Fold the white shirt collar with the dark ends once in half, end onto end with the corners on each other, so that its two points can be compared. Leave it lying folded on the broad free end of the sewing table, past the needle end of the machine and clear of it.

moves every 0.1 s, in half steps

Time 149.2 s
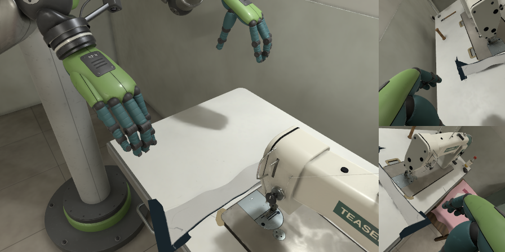C539 R472575341500600501581500441096t515488623i521606624m504606625r487607622l472604602e374560343 L530574415500600500419500559096t515512623i521394624m504394625r487393622l472396602e490566502

hold
R506504503498496501500 L501500502
R516510507496490500500 L504498503
R527518512491484500500t500504501i500498501m500499500r500499500l500499500 L507496505
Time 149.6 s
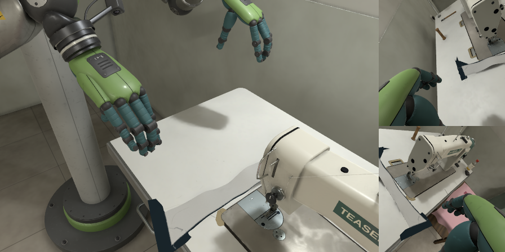C539 R474577342500600498583499445096t515488623i521606624m504606625r487607622l472604602e375560343 L531573415500600500419500559096t515512623i521394624m504394625r487393622l472396602e490566502

R537526518488476500500t500508502i500496501m500498500r500498500l500499501 L510496506
R548532524487470501500t500502500i500499500m500499500 L515494510
R553536525484468500500t500499500i500499500m500498500r500498500l500498501 L517492514
R553536525484466500500m500498500l500499501 L519490514
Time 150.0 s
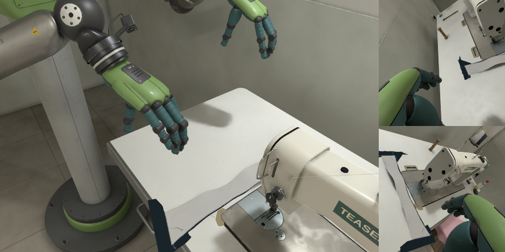C539 R485584346501599487594495465096t515491624i521603625m504604625r488604622l472602603e380561346 L534572418499600500419500559096t515512623i521394624m504394625r487393622l472396602e491564503

R551536526484466500500t500499500m500497500r500498500l500499501 L519490514
R551536526484466500500t500501500 L523488517
R550536525484466500500i500499500m500499500l500501499 L524488519
R550536525484466500500t500501500i500498500m500499500r500499500l500499501 L525488520
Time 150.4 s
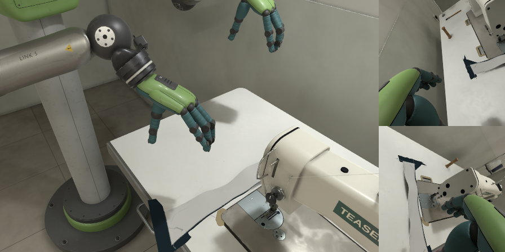C539 R496592351505597476599493492095t515492624i521602625m504602625r488602622l472601604e386561349 L539569421500600500419500559096t515512623i521394624m504394625r487393622l472396602e493562505

R549534523484468500500t500502500 L525488520
R546532520484468500500i500499500m500498500r500498500 L527488519
R542532518484466500500i500499500m500499500r500499500l500501500 L527488519
R542536513486468499500t500501500m500498500r500498500l500499500 L523488517
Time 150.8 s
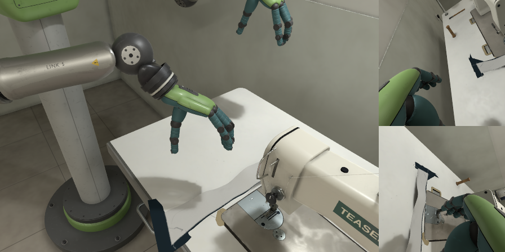C539 R506599355512593466598494517091t515494624i521600625m504601625r488601622l472601604e393561352 L544567426499600500419499559096t515512623i521394624m504394625r487393622l472396602e494560508

R548542512487470501500 L523488517
R555552504488476500500 L522490515
R562564496491480500500 L520492516
R559564488493482499500 L517492514
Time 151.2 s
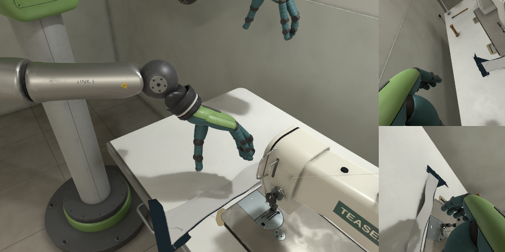C539 R519611355518591462594496535090t515495624i521600625m504599625r488600622l473596606e403559358 L549565429499600500419499559096t515512623i521394624m504394625r487393622l472396602e495558509

R549554484493486499500 L515492510
R533542486495490498500 L510494506
R524530489497492499500 L507496505
R514518492497496499500
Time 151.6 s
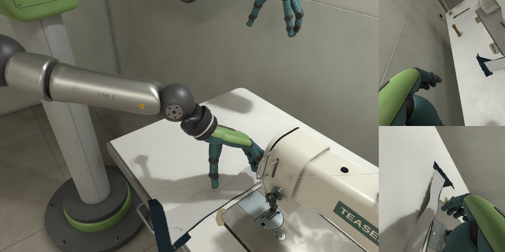C539 R526619353521589460591498542090t515495624i521600625m504599625r488600622l473596606e412557365 L551564431500600500419500559096t515512623i521394624m504394625r487393622l472396602e496557510

hold
R500500500
hold
hold
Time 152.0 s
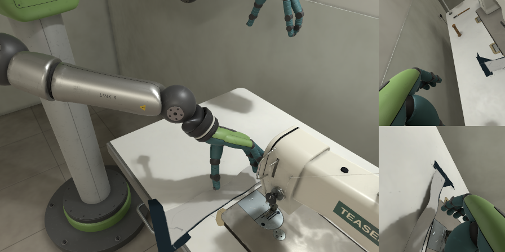C539 R526619352521589459591497542090t515495624i521600625m504599625r488600622l473596606e413557366 L551564431500600500419500559096t515512623i521394624m504394625r487393622l472396602e496557510

R497512504
R491530509
R491538509
R495536503
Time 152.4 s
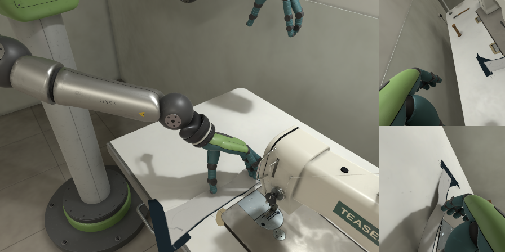C539 R525625354521589460591497542090t515495624i521600625m504599625r488600622l473596606e413559368 L551564431500600500419500559096t515512623i521394624m504394625r487393622l472396602e496557510

R498524501
R500516500
R500510500
hold
R497510499i501500501
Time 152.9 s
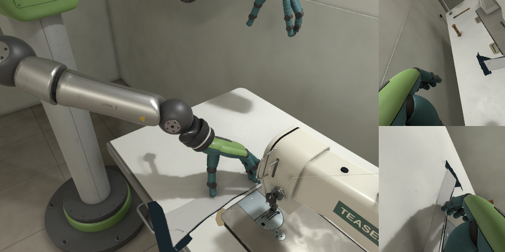C539 R525628354522589460591497542091t514494624i520599625m504599625r488600622l473596606e414559369 L551564431500600500419500559096t515512623i521394624m504394625r487393622l472396602e496557510

Rt501501501
hold
Rt502501501
Ri502500500
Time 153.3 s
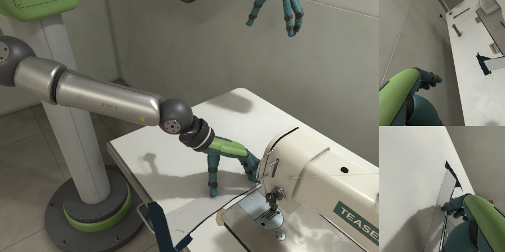C539 R525628354522589460591497542090t514494625i520599626m504599625r488600622l473596606e414559369 L551564431500600500419500559096t515512623i521394624m504394625r487393622l472396602e496557510

R493510504504500503500i501501500r500498500l499502499
R484508516508498507500t502506501i501499500m500498500r500495500l500499500
R475508530512498509500t502510502i501496501m500497500
R470506537517500509500t503512502i501494501m500496500
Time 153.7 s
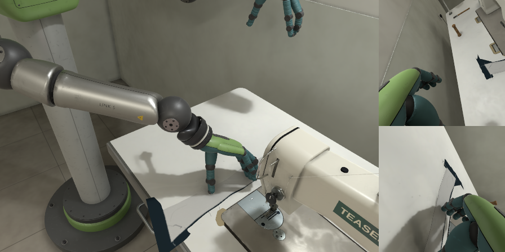C539 R523628356520591463590497543088t512497625i520600626m504598625r488596622l473594607e412560368 L551564431500600500419500559096t515512623i521394624m504394625r487393622l472396602e496557510

R467506539519500510500t503509501
R465504540520500512500t504504500i501496500m500499500r500499500l499503499
R467504539517500511500t504499500i501499500r500498500
R470504537517500509500t504497500r500497500l499501500
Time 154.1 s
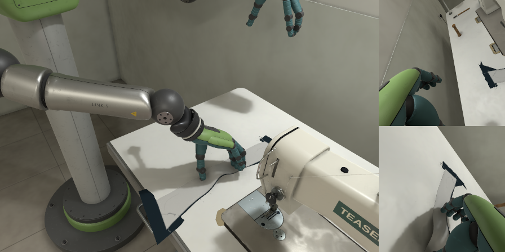C539 R516627366513596476591498542077t511504626i520596626m504595625r488594622l473594607e406563365 L551564431500600500419500559096t515512623i521394624m504394625r487393622l472396602e496557510

R475502530514500508500t504497500
R482500521511500508500t503497499
R488500511507500505500t502497499i500501499
R494502506t501497499
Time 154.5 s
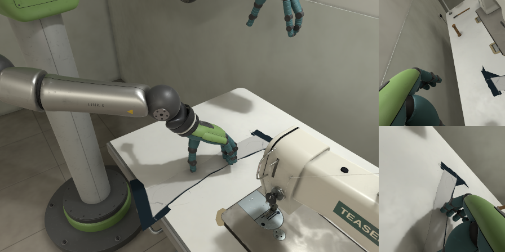C539 R512627371508598484591499542080t515500625i521596626m504595625r488592622l472593608e404564364 L551564431500600500419500559096t515512623i521394624m504394625r487393622l472396602e496557510

Rr500499500l500499500
R500500500m500499500r500498500
hold
R500502500i500499500
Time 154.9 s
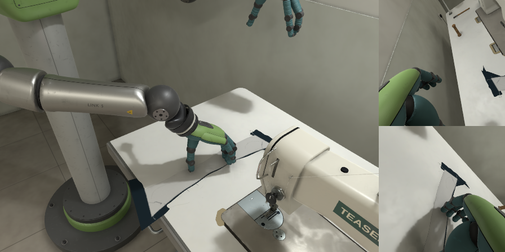C539 R511627371508598484591499542082t515499625i521596625m504595625r488590622l472592608e404565364 L551564431500600500419500559096t515512623i521394624m504394625r487393622l472396602e496557510

R500504500l500499501
R500508500
R499510498m500499500
Rt500501500
Rr500499500
R497510499500500500500
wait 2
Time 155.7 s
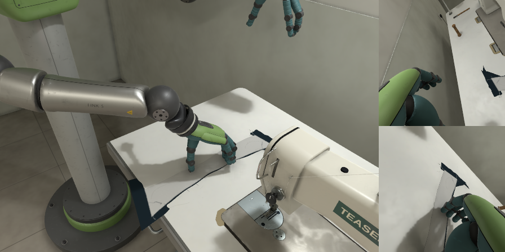C539 R512628372509598485591499542082t514498624i520595625m504594625r488589622l472591609e404565364 L551564431500600500419500559096t515512623i521394624m504394625r487393622l472396602e496557510

R499508498t501502500
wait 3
R497510499
hold
hold
Rt501503501i501499500m500499500r500499500l500499500
hold
hold
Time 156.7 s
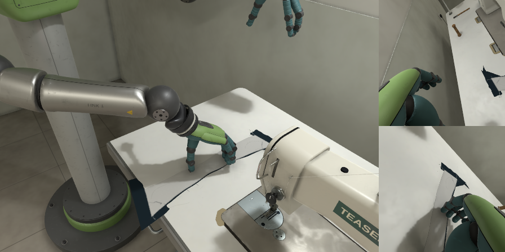C539 R512628372508598484591499542081t514498624i520596625m504593625r488589622l472590609e404565364 L551564431500600500419500559096t515512623i521394624m504394625r487393622l472396602e496557510

hold
Rt501505501i500497501m500499500
Rt501511501i500494501m500497500
Rt501519501i500490501m500495500
Rt502524500i500488501m500495500
Ri500489501m500496500r500499500l500499500
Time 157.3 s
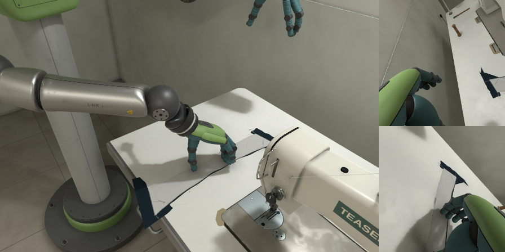C539 R512627372509598484591499542066t513508625i520590626m504589625r488589622l472590609e404565364 L551563431500600500419500559096t515512623i521394624m504394625r487393622l472396602e496557510

Rt503518499i500490500m500495500r500496500l500497501
R497512499t503515497i501488499m500492499r500492500l500493501
Rt502509498m500492499r500491500l500491500
Rt501504499i501491499m500492500r500490500l500490500
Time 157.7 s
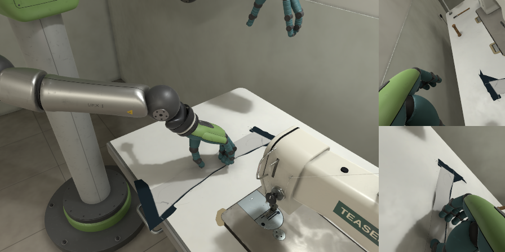C539 R512627372509598485591498542042t515525623i520583625m504582625r488583622l473585610e404565364 L551564431500600500419500559096t515512623i521394624m504394625r487393622l472396602e496557510

Rt500497501r500491500l500492500
R495508498t500496501m500496501r500493500l500494500
R495500496t500495501r500495500l500496500
R495488496499498503500l500497500
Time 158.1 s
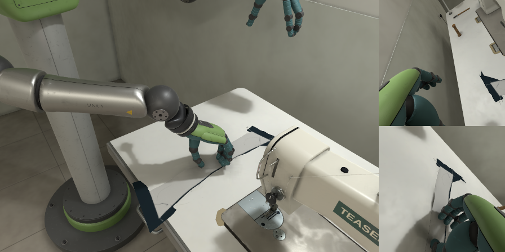C539 R512627372509598485591498542037t515524624i521576625m504575625r488572622l472574609e404565364 L551564431500600500419500559096t515512623i521394624m504394625r487393622l472396602e496557510

R496480497499492503500t500490502i500505502m500506501r499507502l499506500
R498480497500486500500t499477502i500519502m500520501r500517502l500517499
R499488498t500473500i500527499m500526500r500530500l499526495
R499496498500496500500t500476498i500521498m500522499r500519499l500521494
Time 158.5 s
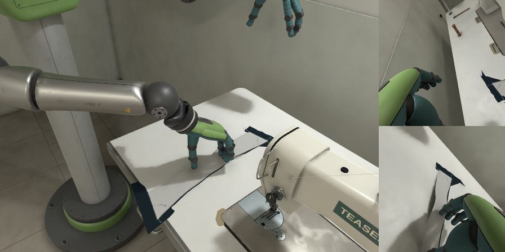C539 R511624371509598485588499548066t515507626i521588627m504587627r488583624l472585609e403563362 L551564431500600500419500559096t515512623i521394624m504394625r487393622l472396602e496557510

Ri500511498m500513499r500517498l501511496
Rm500505499l501505498
Rl500503499
hold
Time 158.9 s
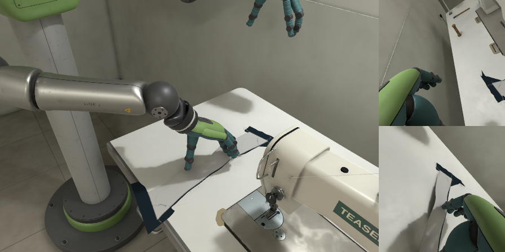C539 R511624371509598485587499549096t515490624i521604625m504604625r488605622l472602603e404563362 L551564431500600500419500559096t515512623i521394624m504394625r487393622l472396602e496557510

hold
R506506503500498500500
R513512507500494500500
R512520505
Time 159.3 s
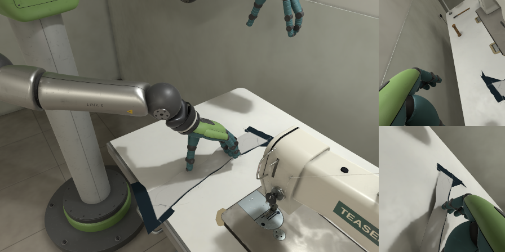C539 R512625372510598485586499551096t515489623i521604625m504605625r488605622l472602604e405563364 L551564431500600500419500559096t515512623i521394624m504394625r487393622l472396602e496557510

R504524500
R499520498
R500512500
R497512499
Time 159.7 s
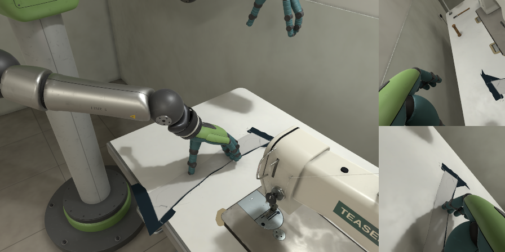C539 R513628372510598486586498551096t515488623i521604625m504605625r488605622l472602604e407564366 L551564431500600500419500559096t515512623i521394624m504394625r487393622l472396602e496557510

R497512499
hold
Rt501502501i501501500
hold
hold
